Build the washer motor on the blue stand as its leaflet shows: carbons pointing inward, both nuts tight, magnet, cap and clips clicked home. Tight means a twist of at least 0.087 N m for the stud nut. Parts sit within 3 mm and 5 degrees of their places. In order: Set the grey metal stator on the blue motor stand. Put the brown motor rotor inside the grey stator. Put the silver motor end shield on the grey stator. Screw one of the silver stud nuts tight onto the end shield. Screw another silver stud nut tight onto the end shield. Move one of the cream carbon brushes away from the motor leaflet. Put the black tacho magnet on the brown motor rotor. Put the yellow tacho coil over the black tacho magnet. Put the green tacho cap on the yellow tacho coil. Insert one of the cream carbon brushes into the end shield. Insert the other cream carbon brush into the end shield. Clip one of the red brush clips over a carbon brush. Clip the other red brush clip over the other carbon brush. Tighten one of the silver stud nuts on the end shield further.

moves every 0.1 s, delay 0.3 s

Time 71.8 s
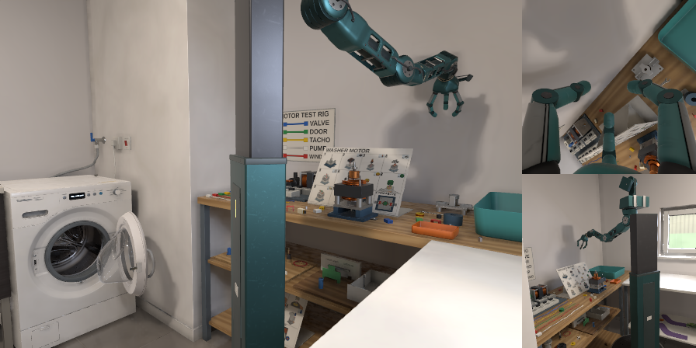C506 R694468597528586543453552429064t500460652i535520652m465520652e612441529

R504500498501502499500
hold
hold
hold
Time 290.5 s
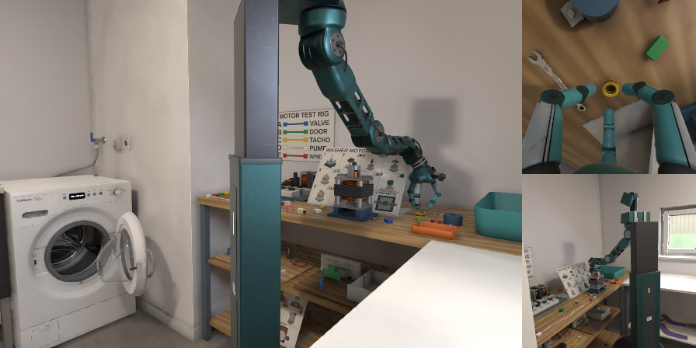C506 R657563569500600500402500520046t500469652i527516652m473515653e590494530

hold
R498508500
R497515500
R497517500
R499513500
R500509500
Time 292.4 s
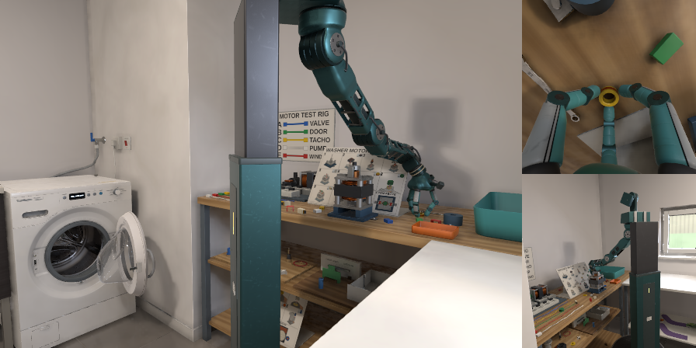C506 R656570569500600500402500520032t500476652i522513652m480512653e591493532

Rt500507497i491495496m509495495
Rt500507497
hold
hold
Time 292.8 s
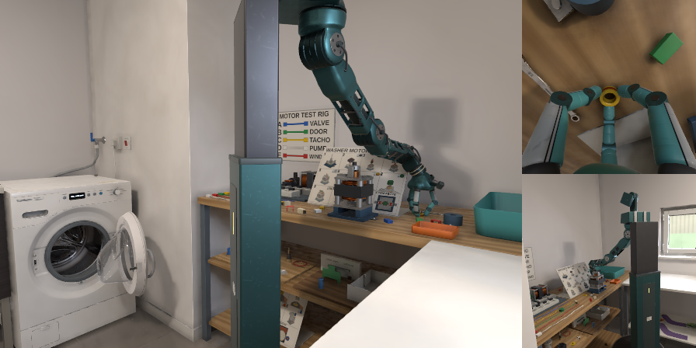C506 R656570569500600500402500520027t500478652i520512653m482510653e591493532

R500497500
R500494500
R502494501
R503496502
R504497502
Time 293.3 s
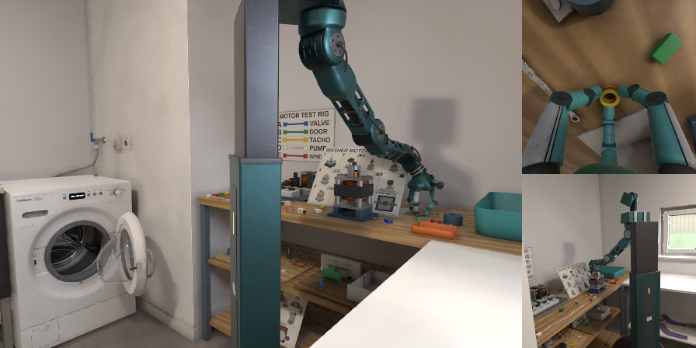C506 R656570569500600500402500520026t500479652i520512652m483510652e591493532

R504498501
R504498501
R503499501
R502499502
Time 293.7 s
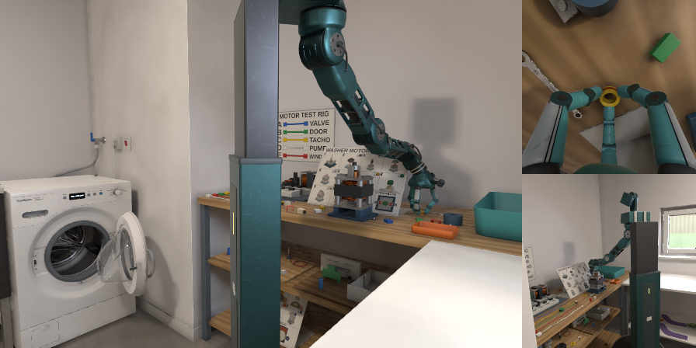C506 R657568569500600500402500520026t500479652i520512652m483510652e591492532

R502499501
R503498502
R503499501
R503499501
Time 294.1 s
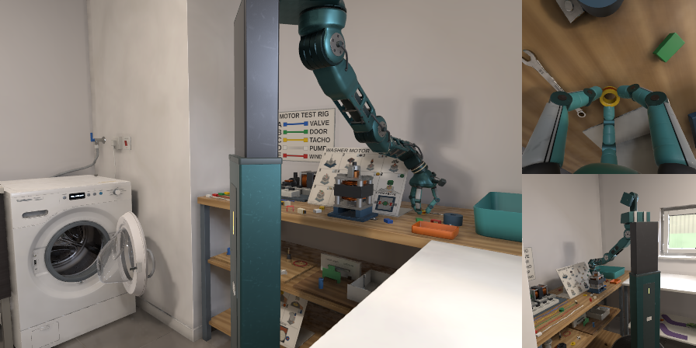C506 R658568570500600500402500520026t500479652i520512652m483510652e593490533

R502499501
R502498501
R502499501
R502499501
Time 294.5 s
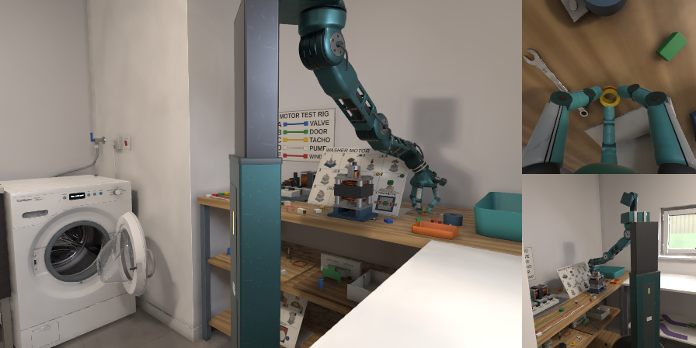C506 R659567570500600500402500520026t500479652i520512652m483510652e594488534

R502498501
hold
hold
hold
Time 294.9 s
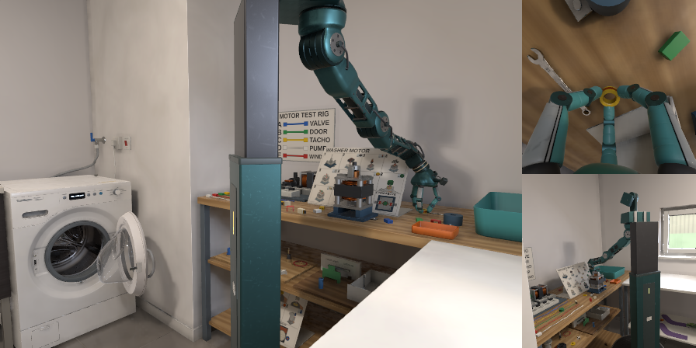C506 R660567571500600500402500520026t500479652i520512652m483510652e595486535

R500498500e499499499
R500492500e499493499
R500484500e499486499
R500477500e498484498
R500475500e497485497
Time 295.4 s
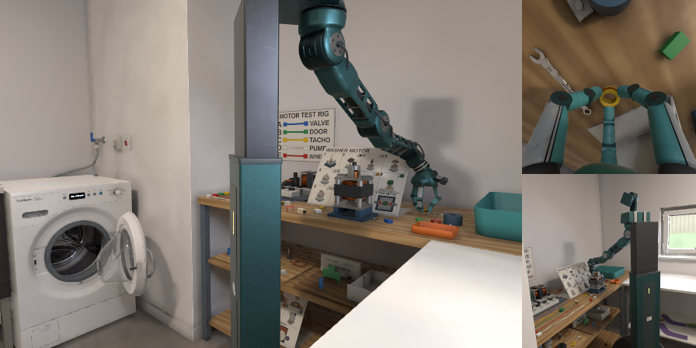C506 R660566571500600500402500520026t500479652i520512652m483510652e596485535

R500478500e498484498
R500481500e499483499
R499484499500500500500e499482499
R500482500e499480499
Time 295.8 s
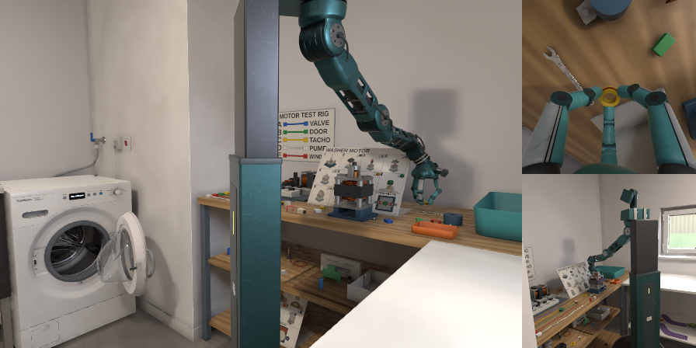C506 R660557571500600500402500520026t500479652i520512652m483510652e595480534

R500481500e500479500
R500480500i492494496m507496497e500479500
R499485499e502475501
R500492500e503480502
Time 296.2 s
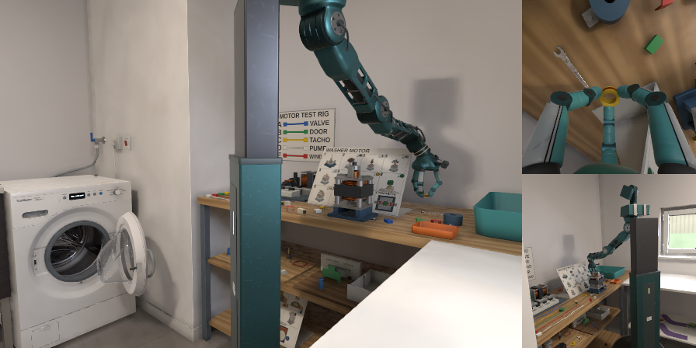C506 R660550571500600500402500520026t500479652i520512652m483510652e595472534

Re502491501
hold
hold
hold
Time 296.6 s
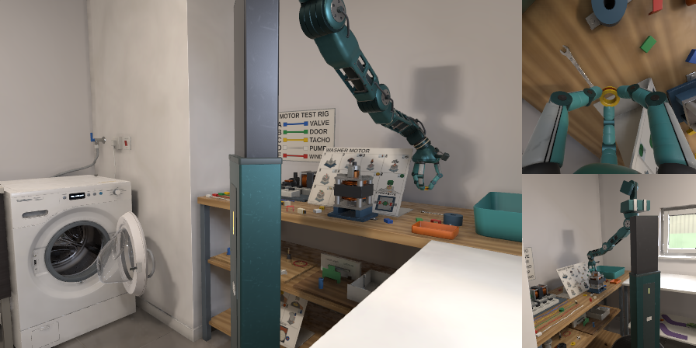C506 R660544571500600500402500520026t500479652i520511652m483510652e595463535

R506490507502499498500
R513479514504499495500
R519467522505498493500
R522461526506497492500
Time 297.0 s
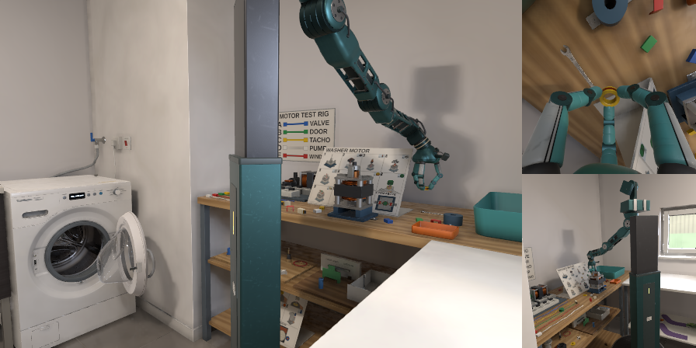C506 R660544571500600500402500520026t500479652i520511652m483510652e596463535

R524454529508497490500
R524449530509497489500
R522445529508497489500
R521443528508497489500
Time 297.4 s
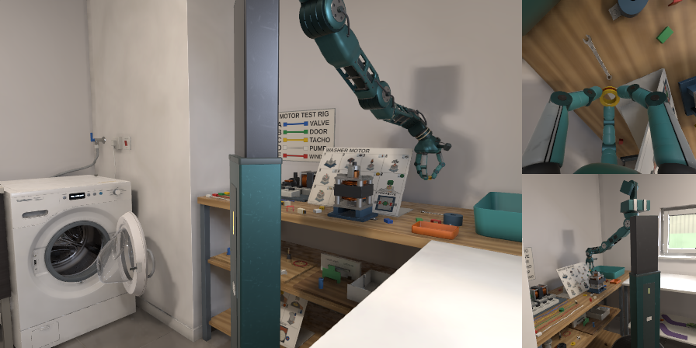C506 R668532579509599507402507517026t500479652i520511652m483510652e596460537

R519443526509497489500
R517442525509497489500
R514440524508497489500
R512439523508497489500
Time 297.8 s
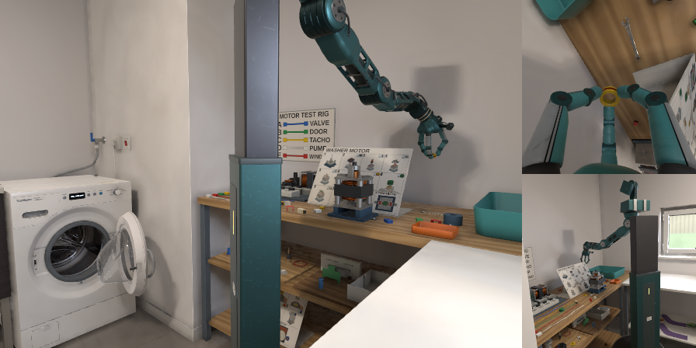C506 R677510592523595519403521514026t500479652i520511652m483510652e598456540

R510438521509497489500
R508437519509498489500
R505437517509498489500
R503436515508497489500
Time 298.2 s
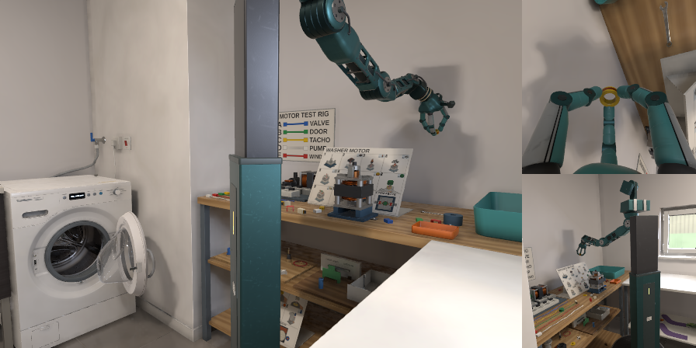C506 R684485602536588532407534514026t500479652i520511652m483510652e599451542

R500435513508497488500
R498435511509498488500
R495436509509498489500
R493435507509497489500i492494496
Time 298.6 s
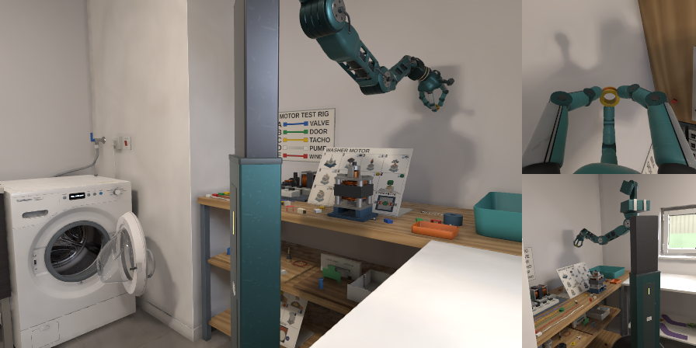C506 R687459610548576543413546515026t500479652i520511652m483510652e599447545

R490435505508497489500i492494496
R487436503508498489500i492494496
R484436501509498489500i492494496
R480437499509498489500i493494496
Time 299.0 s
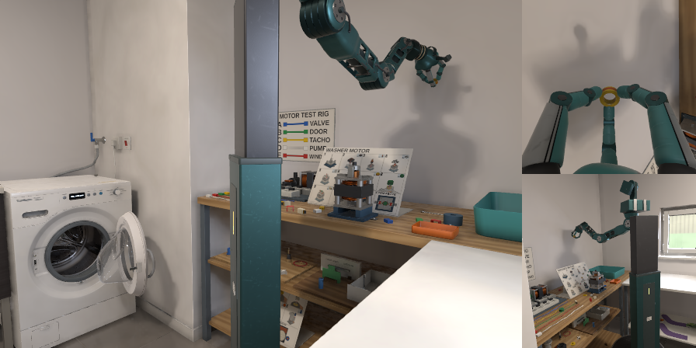C506 R685431615557561554421558519026t500479652i520511652m483510652e599442548

R476438496509498489500i493494496
R472441493509498489500i493494496
R467445490509497489500i493494496
R461449488508497490500i493494496
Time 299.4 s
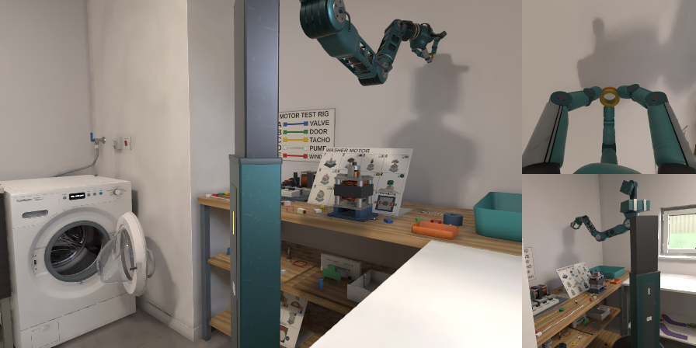C506 R679404615564545563430567524026t500479652i520511652m483510652e598438550

R454459484507497492500i493494496
R447473483506497494500i493494497
R445497484503496497500i493494497
R447521487499495501500i493494497
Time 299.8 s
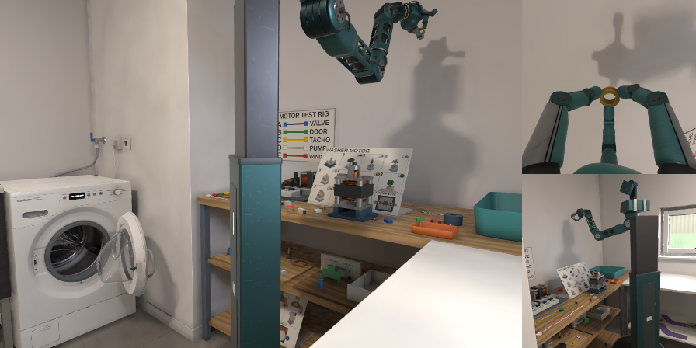C506 R666380612567526569439573531026t500479652i520511652m483510652e596436553

R456542492494495505500i493494497
R465554497490495508500i493494497
R474561500488496510500i493494497
R478563501487496510500i493494497
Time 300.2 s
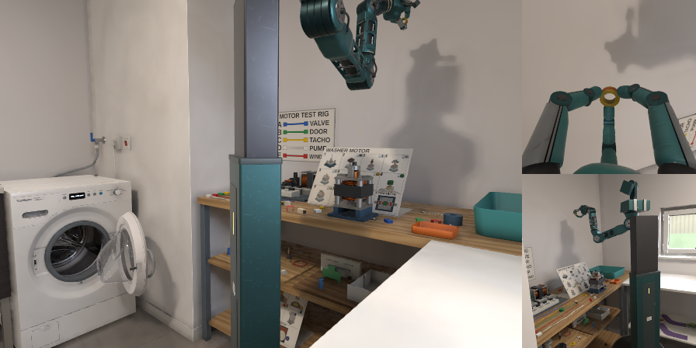C506 R643377605564519574441575531026t500479652i520511652m483510652e588443556

R480564500486496511500i493494497
R481563499485497511500i493494497
R482563497485497511500i493494497
R483563496485497511500i493494496
